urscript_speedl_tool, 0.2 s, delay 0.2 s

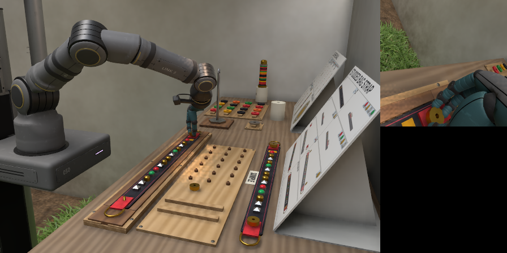R 12 324 1039, 0 100 -1, -15 1 99, 15, tips 11 25 104, 21 53 105, 5 52 105. Base. Camera 1140, 0 28 96, 100 -1 0

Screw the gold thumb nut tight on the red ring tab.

speedl(in_tool([0.003, -0.002, 0.007, 0.01, 0.00, 2.06]), a=5)
rq_move(254)
set_thumb([0.000, 0.000, 0.000])
set_index([0.000, 0.000, 0.000])
set_middle([0.000, 0.000, 0.000])
set_base([0.000, 0.000, 0.00])
